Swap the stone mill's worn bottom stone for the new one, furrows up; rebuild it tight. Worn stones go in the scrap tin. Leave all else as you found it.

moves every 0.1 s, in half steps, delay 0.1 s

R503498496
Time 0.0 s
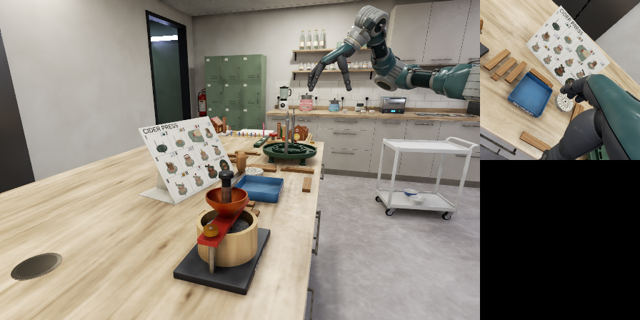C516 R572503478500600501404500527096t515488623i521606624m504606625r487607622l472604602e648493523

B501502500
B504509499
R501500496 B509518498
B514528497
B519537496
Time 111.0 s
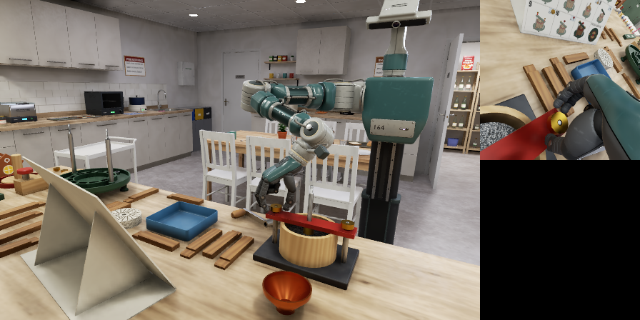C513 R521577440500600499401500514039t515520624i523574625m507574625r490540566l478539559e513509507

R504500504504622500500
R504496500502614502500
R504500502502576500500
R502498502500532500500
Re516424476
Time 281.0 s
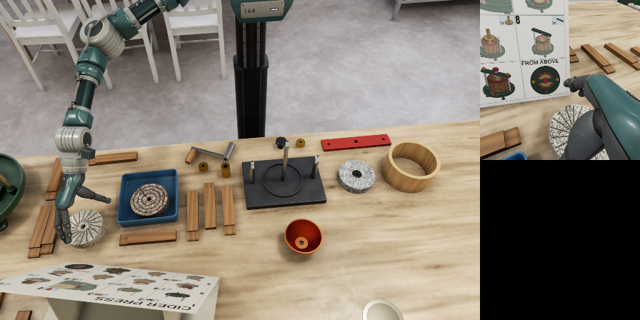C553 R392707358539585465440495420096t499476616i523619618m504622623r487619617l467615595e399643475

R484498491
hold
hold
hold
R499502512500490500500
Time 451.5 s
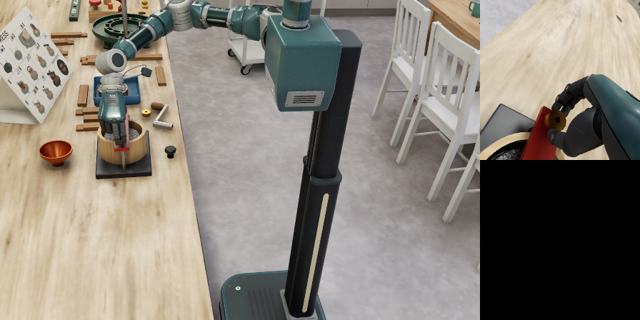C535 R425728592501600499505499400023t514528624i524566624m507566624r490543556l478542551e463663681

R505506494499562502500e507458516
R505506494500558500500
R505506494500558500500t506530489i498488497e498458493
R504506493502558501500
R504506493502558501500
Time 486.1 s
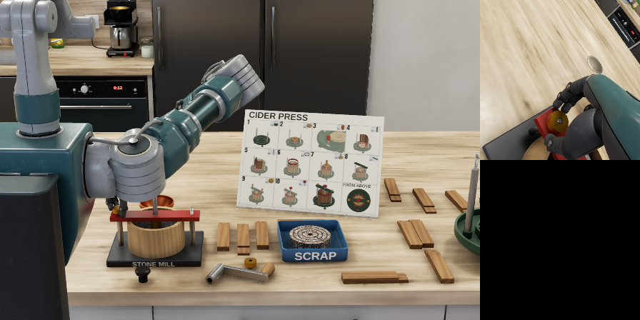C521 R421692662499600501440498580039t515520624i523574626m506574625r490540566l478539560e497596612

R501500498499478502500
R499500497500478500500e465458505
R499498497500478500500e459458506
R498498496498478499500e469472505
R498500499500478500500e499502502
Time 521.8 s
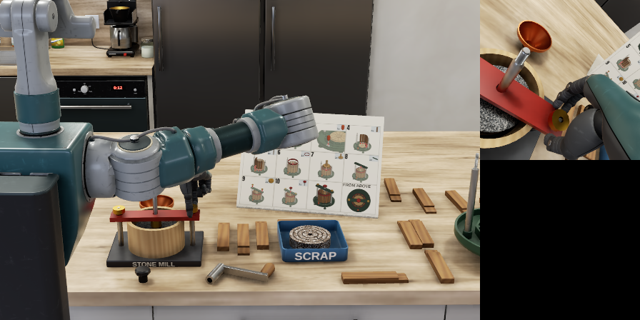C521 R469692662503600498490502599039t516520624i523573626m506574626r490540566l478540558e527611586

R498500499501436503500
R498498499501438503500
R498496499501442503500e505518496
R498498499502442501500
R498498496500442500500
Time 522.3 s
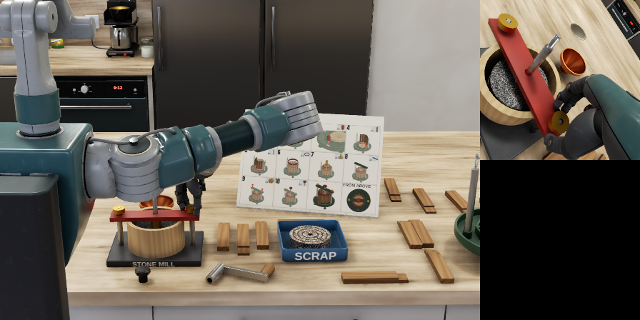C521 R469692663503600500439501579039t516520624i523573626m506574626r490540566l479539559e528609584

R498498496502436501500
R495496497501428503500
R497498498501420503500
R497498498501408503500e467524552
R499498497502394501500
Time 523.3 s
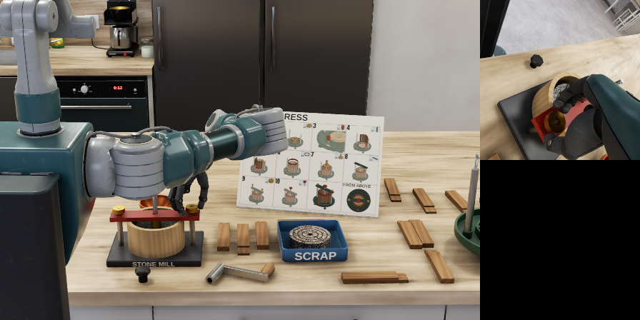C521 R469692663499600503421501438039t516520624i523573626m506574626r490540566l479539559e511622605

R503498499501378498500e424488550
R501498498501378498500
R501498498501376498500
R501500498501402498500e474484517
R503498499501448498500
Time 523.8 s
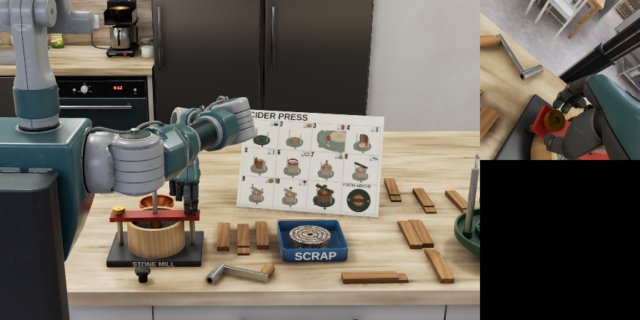C521 R469692663496600501516501401039t516520624i523573626m506574626r490540566l479539559e495620616

hold
R501498498501498498500
hold
hold
Rt499505500i500494500m500494500
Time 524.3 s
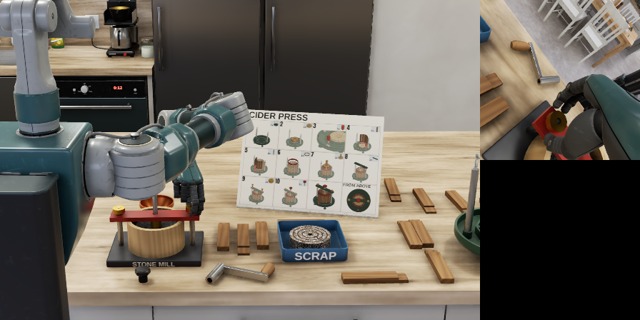C521 R470692663496600500538502408039t516520624i523573626m506574626r490540566l479539559e494618617

R497498498501502498500
R498498496501504498500i500494500m500494500
R498498496500512500500t500504500i500495499m500495499
R498500496500550500500t500504500
R497500498500592500500t500501500i500499500m500499500
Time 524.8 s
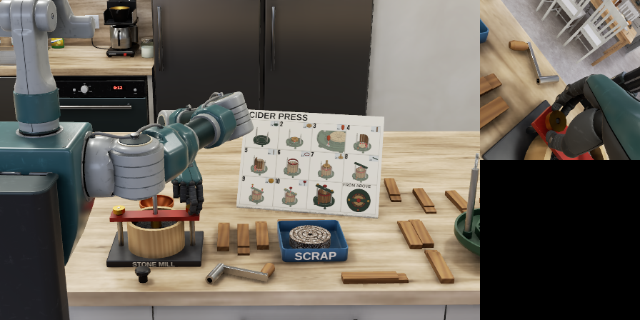C521 R469692663497600501535502406027t515525624i524567626m506567626r490540566l479539559e494618617

R497500498501618498500t502513496i499493498m500493497r500500499l500500499e535522481
R497500498501622498500t503527491i498486496m500486495r500500497l500500498
R495498497501622498500t505536485i497480493m499481492l501500497e565508457
R496498495500622500500t505536485i497480493m499481492r500500497
R493498496500622500500t503529489i497484495m500485494r500500497l501501497e578496435
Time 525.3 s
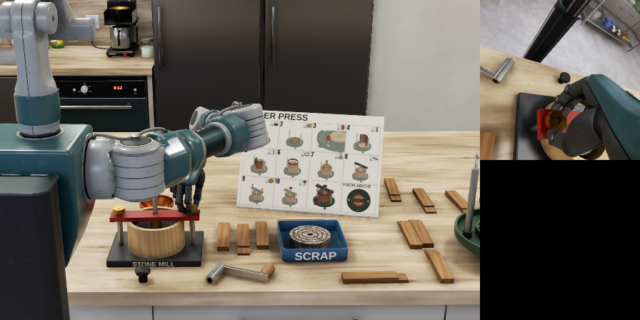C521 R470692663499600503445502417022t515528624i524565625m506566625r490540564l479539557e504622610

R493498496500622500500t502522493i498489497m501490496r500500497e578490423
R493500496499622497500t502521493i498490497m500491496r500500497l500500498e572484422
R493500496499620497500t502516496i499493498m500494498r500500497l500500498e565480422
R494500494501610498500t502514496i499495498m500495498l500500498e550482432
R496502495500598500500t503513496r500501498l500501498e533476448
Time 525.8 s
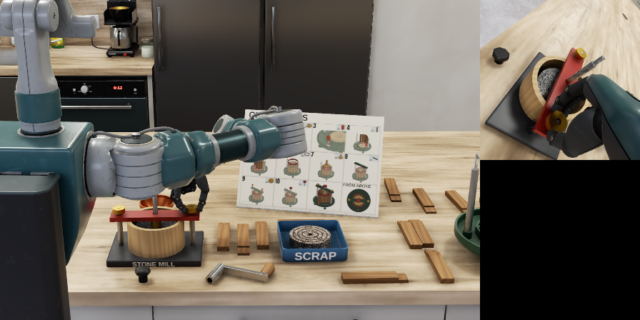C521 R470692663502600502400502508023t514526624i524564625m506565625r491540559l479540554e523619592

R496502495500588500500t503513497i499496499e519464467
R496502495499576497500t504516496i499494499m500493498r499501499
R494502494499564497500t505525492i498489497m500489496r499501499l500501499
R494504494499560497500t506530489i498487495m499486494e501490494
R496504495499560497500t507529490i498488496m499487495r500501499e506518490
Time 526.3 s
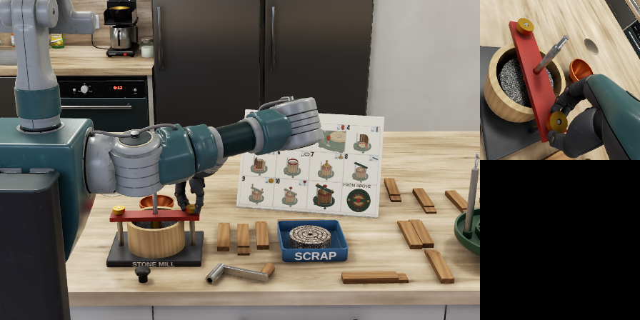C521 R470692663502600500431501573023t513526624i524563625m506565625r490541557l479541552e528611584

R496502495500566496500i498488496m499486495r500502499e508536491
R498502496500572496500
R498502496500576496500t507525492i499488497m500487495
R498502496499590495500t506521493i499490497m501489496
R497502498499606495500t505517495i499491497m501490497
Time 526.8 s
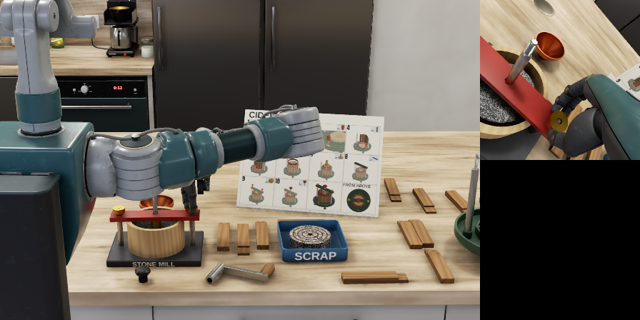C521 R470692663501600499483501599022t514528624i523564625m505566625r490543556l478542551e529616583

R497502498499616495500t504513497i498492498m500492498e448510576
R497502498500620496500t503512497i498493498
R499500497499622495500t503511497e427512584
R499500497499624495500
R497500498499624495500t502513497i499491498m500491497e424522569
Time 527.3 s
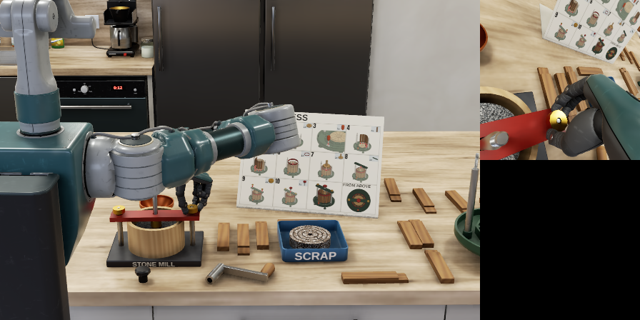C521 R469692663499600498573502569023t516527624i524565626m505566626r490543556l478542551e516619600

R497500498498622496500t502518495i499489497m500490496
R498500496498622496500t502520494i499488497m500489496e429498553
R496500495498620496500t502519494i498489497e432466548
R495498497498584496500t501519495i498490497m500490497
R497498498498538499500t500517495m500491497
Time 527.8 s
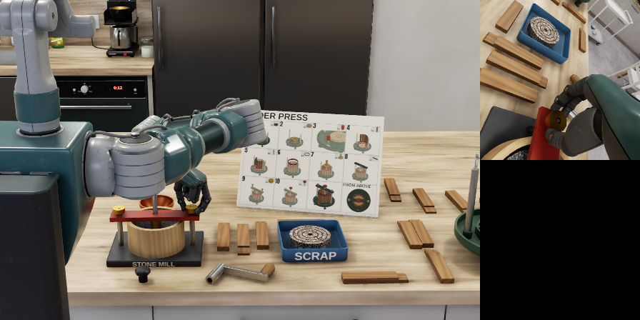C521 R469692663497600498595502470022t517527624i524564626m505565625r490543556l478542551e499619614

Rt500516496
Rt500514496i498491497
Rt500512497i499493498m500493497e490490506
Rt500505499i499497499m500497499
Rt500500499i500501500m500501500
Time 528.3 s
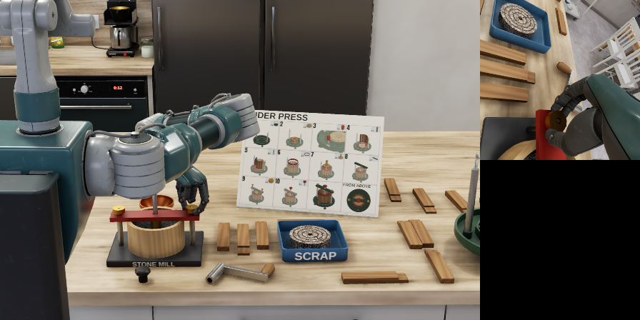C521 R469692663497600498589502454023t516527624i524565625m506566626r490543556l478542551e497617615

R497498498501496498500t500499500i500501500m500501500
R497498498501492498500t500498500i500501500m500502500
R498500496500458500500t500498500i500502500m500502500e508482495
R499500497499414502500t500496500i500504500m500505500
R499498497499386502500t499495500i499508500m500506500r500498504l501498503
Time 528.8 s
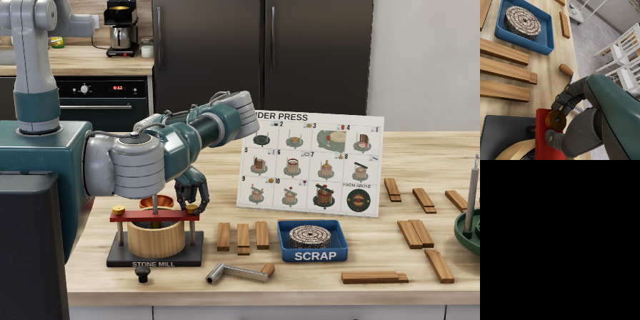C521 R469692663498600498593502464028t516525624i524568626m506568626r490543556l478542551e497616615

R499498497500380500500i500506499r500499504l500498505e554470460
R498500496502380501500r500498507l500499504
R497500498501378503500i500500499m501500499l500499502e569478439
R497500498499378502500i500499500r500499505l500500502
R495500497499378502500r500500502
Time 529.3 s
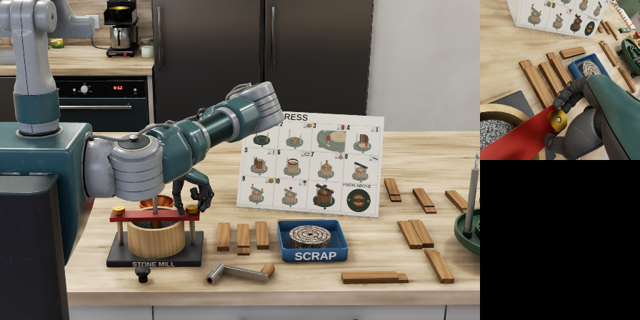C521 R469692663500600497578502562039t515520624i524574625m506574626r490540563l478540556e511609604

R495500497501382503500i500500501r500500502e570518418
R497498498501386503500l501500502
R499498497501402503500
R500498500501420503500
R498500499501434503500l500500501e507482484
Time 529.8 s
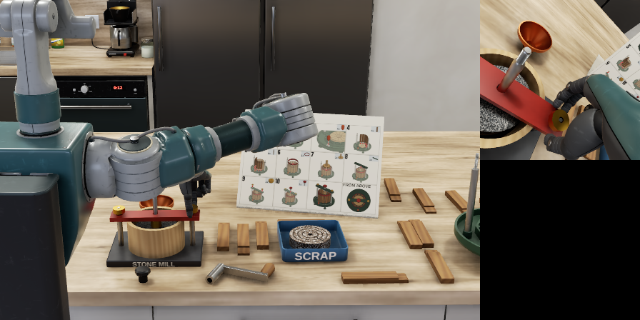C521 R469692662503600498490502599039t515520624i524574626m507573625r490540566l479539558e526610587

R498500499501438503500
R498498499501440503500
R498498499499442502500e505516496
R498498499500444500500e509540493
R498500496500442500500
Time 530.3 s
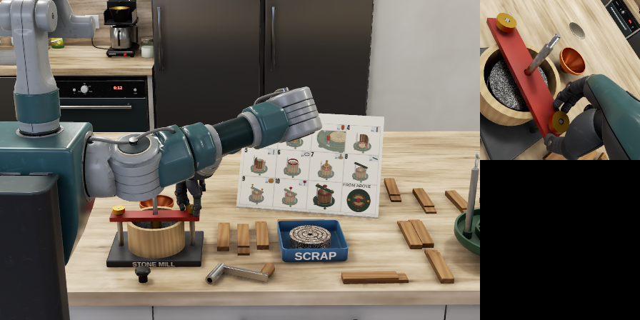C521 R469692663503600500440502580039t515520624i524574626m507573625r490540566l479539559e527608584

R498498496501438503500
R495496497501430503500
R495496497501422503500
R497496498502412501500e470524547
R499498497502396501500
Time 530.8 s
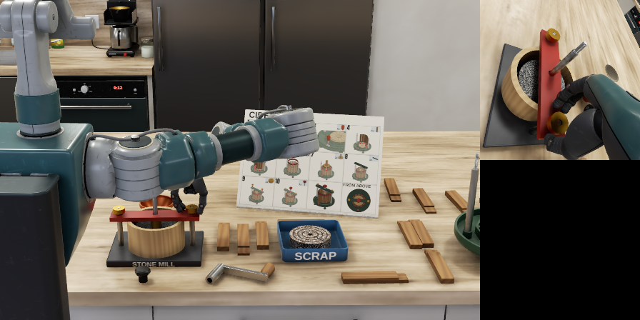C521 R469692663502600501406502535039t515520624i524574626m507573625r490540566l479539559e526618587

R498498499502384501500
R498500499501378503500e425518583
R500498500501378503500
R501498498500376500500e411502575
R501498498501376498500
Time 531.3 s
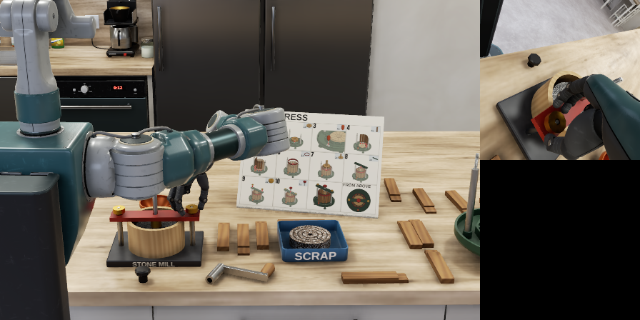C521 R469692663499600503419501442039t515520624i524574626m507573625r490540566l479539559e511622605

R501498498501378498500
R501500498501378498500e436492541
R504500498501378498500
R503496499501394498500e467478520
R501496498499438497500
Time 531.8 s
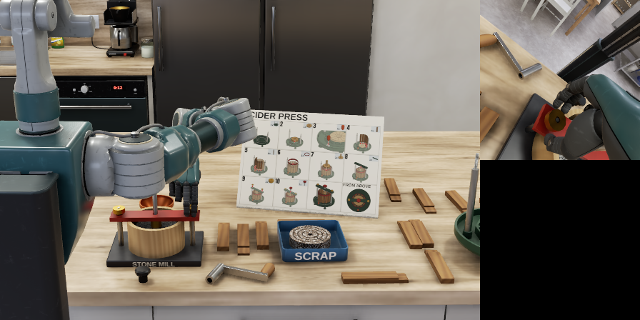C521 R469692663496600501512501401039t515520624i524574626m507573625r490540566l479539559e495620616

hold
R501500498501498498500
hold
hold
Rt500504500i500495499m500496500
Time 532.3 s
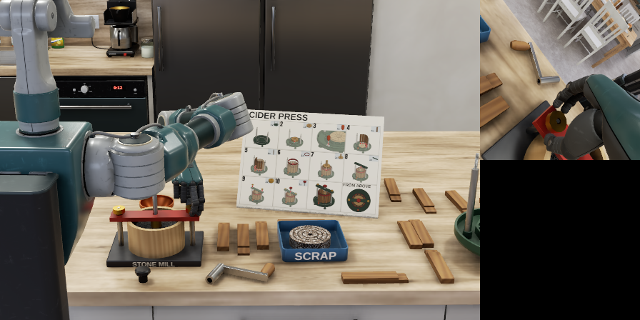C521 R470692663497600500538501408039t515520624i524574626m507573625r490540566l479539559e493618617

Ri500494499
R497500498501504498500t500504500i500495500m500496500
R497500498501514498500t500504500i500496500m500496500
R497498498500552500500i500496500m500496500
R498498496500592500500t499504500i500496500m500496500e517516491
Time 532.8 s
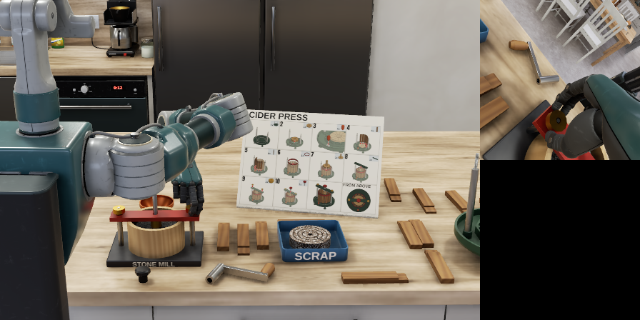C521 R469692663497600500535501406029t516524624i524568625m506569625r490540566l479539559e493619617

R498500496501616498500t499504500i500501500m500501500
R495498497501620498500t501515496i498493498m499493497r500500499l500500499
R496500495501622498500t504531488i497485495m499485494r500500497l500500497e569514455
R496500495500622500500t506539481i497478492m499481491l501500497
R495498492500622500500t507536483i497480493m500485494r500500497e581496434
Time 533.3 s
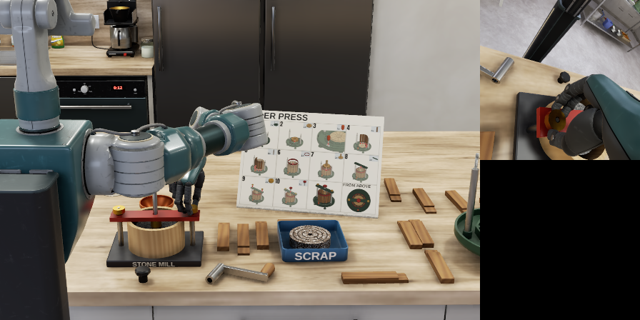C521 R469692663499600503445502417022t513528624i524566625m506565624r490540565l478539558e504622611

R495498492500622500500t507536484i497480493r500500497l501501498e579492426
R493498491499622497500t507532486i497482494m499487495l501501498e575486417
R492500490501620498500t507528489i498485495m499489496r500500497l500500498e565484422
R491500492501606498500t507524492i498488497m499491497r500500497l500500498e550480432
R491500492500594500500t508519494i499491497m500494498l500500498
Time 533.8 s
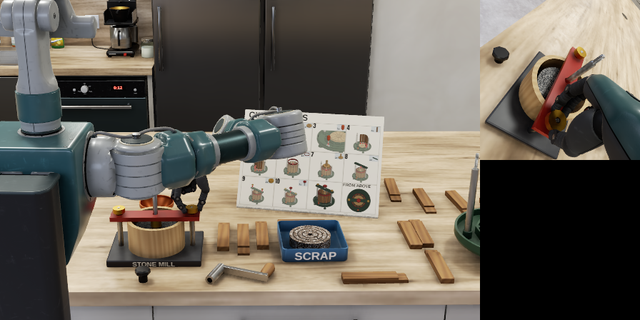C521 R470692664502600502400502508021t512528624i524565625m506564624r490540561l479540554e523619592

R492502493498584499500t508517496i499492498m500496499r500501497l500501498
R492502493499574497500t508514496i499494498m500497499e509462482
R491502492499564497500t507513497m500497500l500501499e503466490
R491504492501558498500t507513497r499501499l500501499e506492490
R491504492501558498500t508519495i499492498m500495499r499502499e507518488
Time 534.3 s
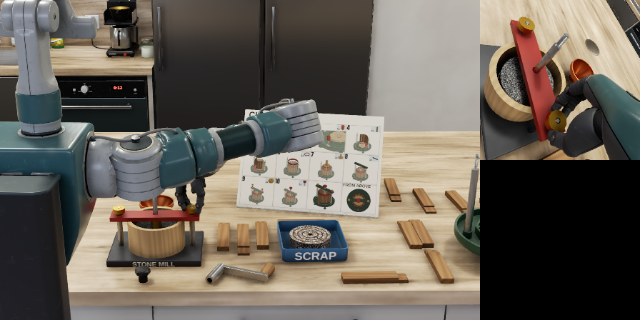C521 R470692664502600500430502572022t513527624i524565625m505564624r490541557l479541552e528612584

R492504490500566496500t508522493i499490498m500494498e507526492
R492502493500572496500
R491502495499576497500i498489497
R491502495499588497500t508519495
R492502498500604496500t508517495i498490497m500494498e464510557
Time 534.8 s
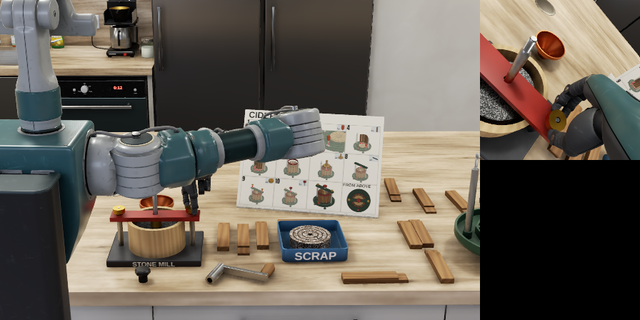C521 R470692663502600499482501598022t513528624i524566625m505564625r490543556l478542551e529616583

R492502498500614496500e452510574
R492502498500618496500t507516495m501495498e438512582
R494502499500622496500i499490497e430516582
R494500499499622495500t506517495
R493500500498622496500t506520494i499489497m500494498e428522566
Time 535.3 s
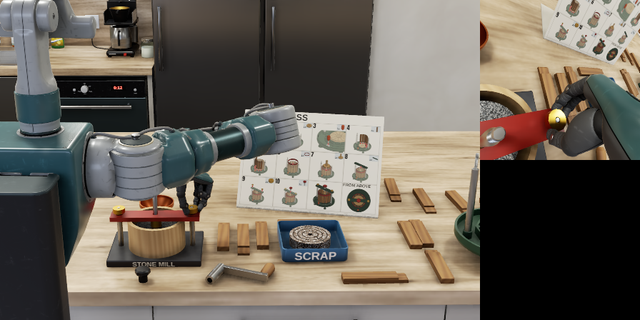C521 R470692663499600498579502561022t515528624i524566625m506564624r490543556l478542551e513620603

R495500501499622497500t506523492i498487496m499493497e428518559
R496500500499620497500m499492497e428490555
R496500500498620496500m500492497
R497498501498588496500t506523492i498486496
R498498499499542497500
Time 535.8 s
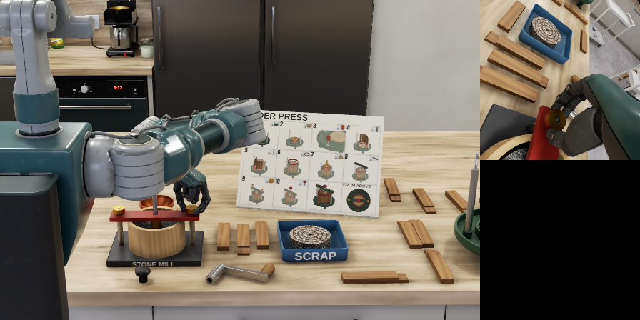C521 R469693663497600498596502471022t515529624i523567625m505564624r490543556l478542551e500621614

hold
Rt505522493
Rt504519494i498487496m500493497
Rt502509498i499494499m500497499
Rt500499500i500501500m500501500e495494504
R500498500500496500500
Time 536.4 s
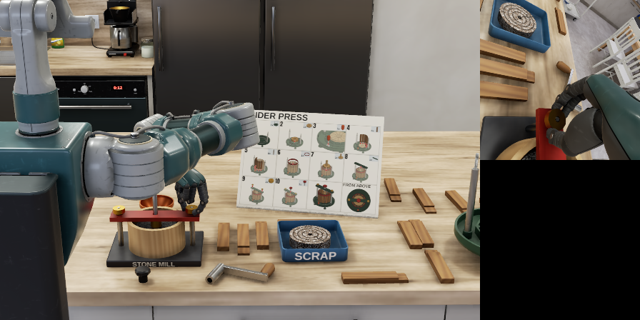C521 R469693662497600498589501453022t516528624i523567625m506564625r490543556l478542551e498623615

R498498499500492500500t500499500i500502500m500502500
R498498499500460500500t501499500i500502500m500502500
R498500499500418500500t501497500i500504500m500504500e525474485
R499498497500388500500t500493500i500506500m500507500r500500503l501498502
R498498496500380500500t499494500i500504500m500507500r500499504l501497503
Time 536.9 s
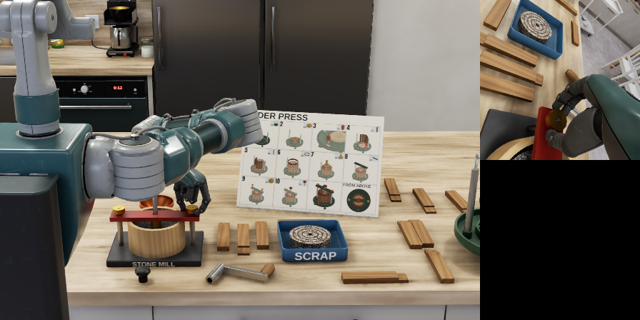C521 R469693663498600498598502479029t516525624i524570626m506568625r490543556l478542551e500620613

R498500496499378502500m500504500r500498507l500499504e562476451
R498500496501378503500r500499504l500499503
R497500498501378503500i500499500r500501504e573482427
R495500497501380503500r500500502l500500502
R495500497499382502500r500500502e562490423
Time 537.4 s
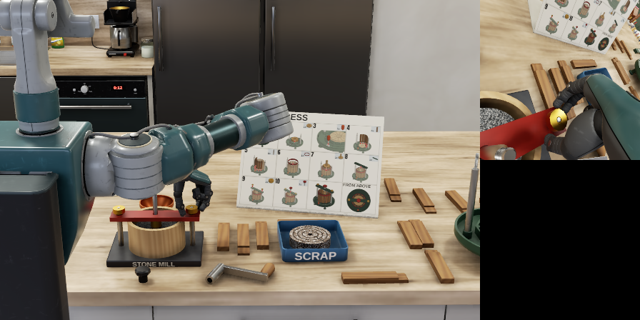C521 R469693663501600497565502576040t515520624i524574626m506574625r490541563l478539556e516613600

R496500495499386502500l501500502
R497498498501398503500r500499501l501500502
R498500499501416503500r500499501e522492462
R498500499501430503500r500499501l500500502
R498500499500436504500
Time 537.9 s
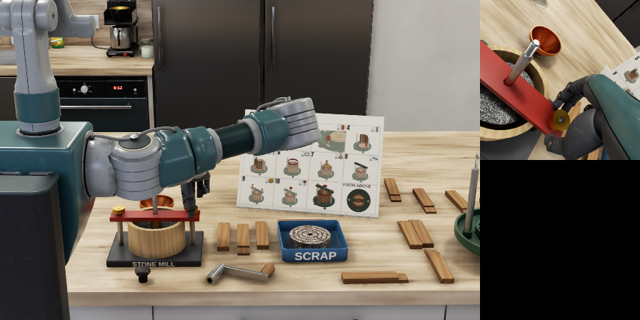C521 R469693662504600499478502598040t515519624i524574626m506574625r490540565l479539558e527611585

R498498496501438503500
R498498496499440502500e500506500
R497498493499442502500i501494499
R495498492499442502500i502492499
R494498490499436502500i501493499
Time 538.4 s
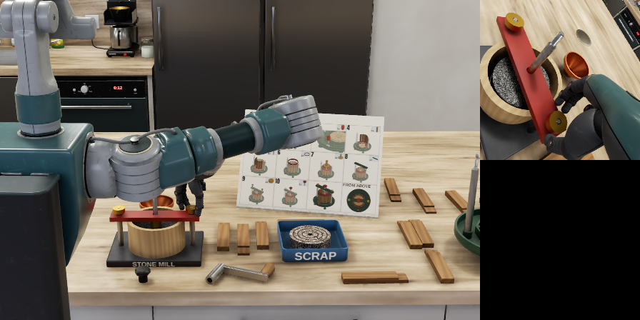C521 R470692664503600501432501573041t515519624i523578626m506574625r490540566l478539560e528611584

R497498498499428502500i500499500
R497500501501420503500i500501500
R497498501502410501500i500502500e469526549
R499498497502396501500
R499496497502384501500
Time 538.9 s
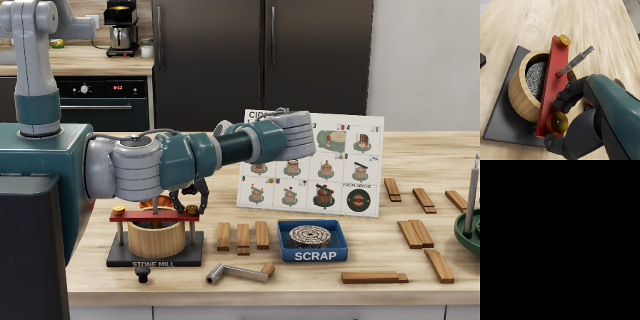C521 R470693663502600502402501518039t515519624i524573625m506574625r490540566l478539560e525619590

R499498497501378503500e425518583
R500498500500376500500
R500498500500376500500e409502579
R501498498500376500500
R501496498501378498500e425494551
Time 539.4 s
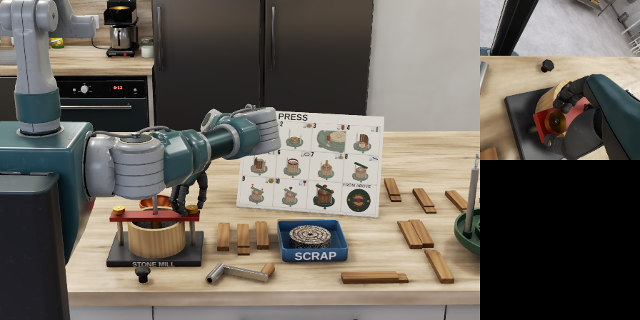C521 R469693663498600503435501424039t515519624i524574625m506574625r490540566l478539560e507623608

R501498498501378498500
R503498499501378498500e450478529
R503498499501398498500
R501498498502442497500
hold
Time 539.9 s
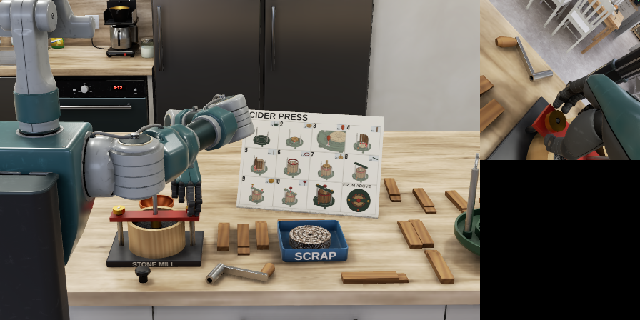C521 R469692663496600500536501407039t515519624i524574625m506574625r490540566l478539560e494619617

hold
hold
hold
Rt500502500i500499500m500499500
R497498498500502500500t500507500i500493500m500493500
R498498499500504500500t500504500i500499500m500499500
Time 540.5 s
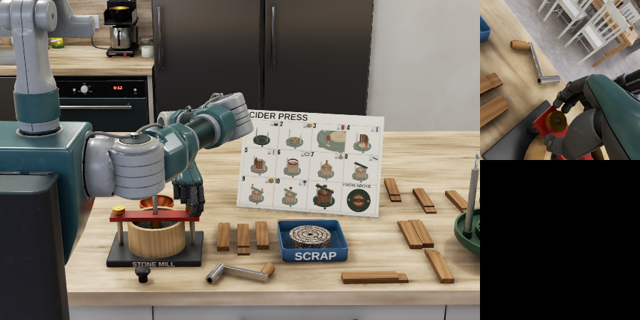C521 R470693663497600500538501408039t515520624i524573625m506574625r490540566l478539560e494619617

R499498497500512500500t501518496i499492498m500492498r500501498l501500498
R498500496500550500500t500502500i500497500m500497500r500501500l501500500
R498500496501592498500t500497501r500500501e517518491
R499498495501618498500t501504499i500500501r500500501l500500501
R498498496501624498500t503523493i498491498m500492497r500500498l500500498
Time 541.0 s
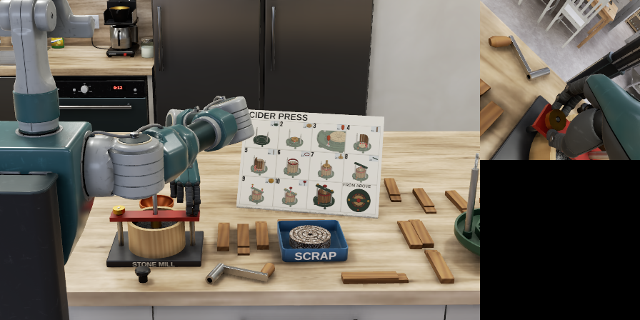C521 R469693663497600501506501400027t514525624i524568625m506567625r490541566l479539559e495621616

R496500495500624500500t505539483i497483494m500483492r500500497e566512455
R494500494500622500500t506541480i497480492m499480490r500500497l501500497
R494498494500622500500t506542479i497479491m499479490r500500497l501500497e581494430
R492498493500622500500i498479492m499479491r500500497e579494426
R491500495500624500500t505540480i498480493m501481492r500500497l500500498e575488417
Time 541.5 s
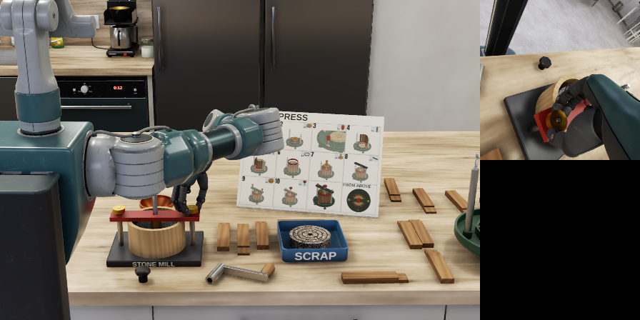C521 R470693663500600503416502447022t515529623i523566624m505566624r490540563l479539556e513622604

R491500495500622500500t505537483i498483494m501483493r500500497l500500498e565484422
R491500495500612500500t505533486i497486495m500486494l500500498
R491502495500600500500t506528490i497489497m499488496r500501497l500501498
R491502495500588500500t506522493i498492498m500491497l500501498e519464467
R493502496500574500500t506520494i498493498m501492497e507456484
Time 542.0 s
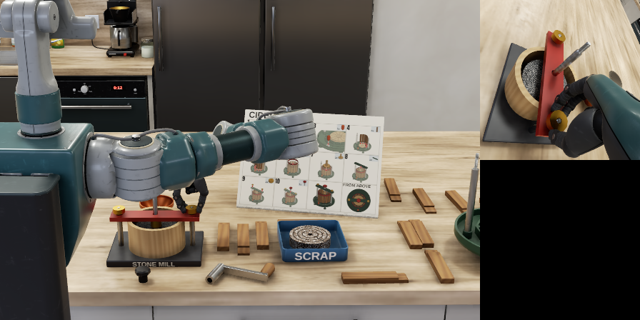C521 R470692663503600502409502542022t512528624i524565624m505566624r490540558l479540553e527617586

R493504496499564497500t506518495i498494498m501493497r499501499l500501499e503468490
R494504494499560497500t506518495m500492497l500501499e502492492
R494504494499560497500t506520494i499493498r500501499e510518487
R494502494501564498500t506526491i499490497m500488496r500502499e508534491
R494502494501572498500t507532488i498487496m500485495e503534499
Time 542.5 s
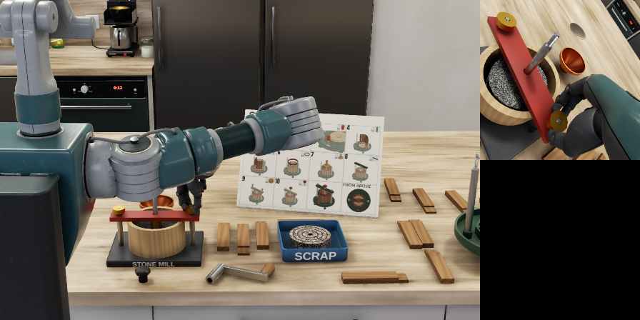C521 R470692663503600500447502585023t513528624i523565625m505566624r490542557l478541551e529612583

R493502496501576498500t507533486i497485495m500484493e494522515
R495502497499588497500t507532487e482514534
R494502499499602497500t507529488i498486495m500485494
R497502498500616496500t506528490i498486496e453514572
R497502498500620496500t505526490i498487496m500487495
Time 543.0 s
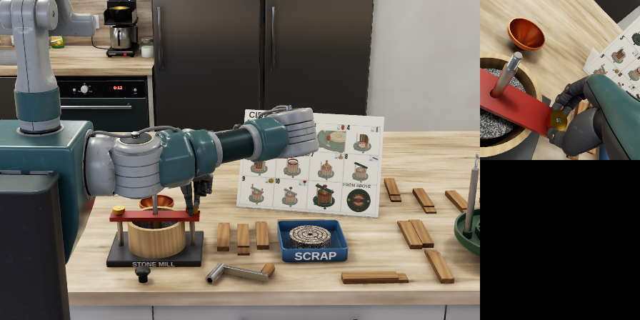C521 R470692663502600498516502599022t515529624i524566625m505566624r490543556l478541551e526617588

R497500498500622496500t504525491i498488497e430512582
R497500498499624497500t504524492m500488496
R498500499500624496500t504523492i498489497m500489496
R498500499500622496500t503522492e429526558
R498500496499622497500t503521493i498490497m500490496e433498551
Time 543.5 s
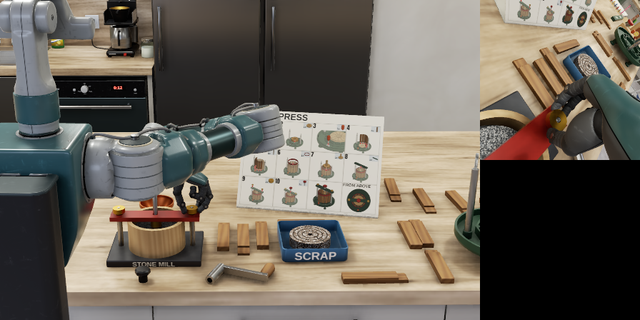C521 R469693663499600497594502534022t515529624i525566625m505566625r490543556l478541551e509622606

R498500496499622497500t503520494e432466548
R498498496499590497500t503521493
R498498496499542497500
hold
R498498496500500500500t503516495i498492497m501492497
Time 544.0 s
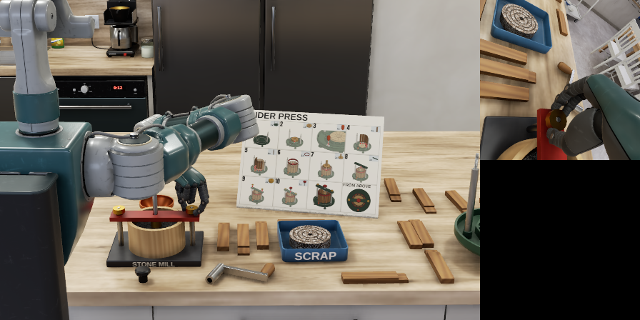C521 R469693663498600498589501454022t515529624i525566625m505566624r490543556l478541551e497619615

Rt502517495i498491497
Rt501508498i499496499m500496499
Rt499500500i500500501m499500500
Rt500499500i500501500m499501500
Rt500499500i500502500m500502500
Rt500499500i500502500m500502500
Rt500497500i500504500m500504500
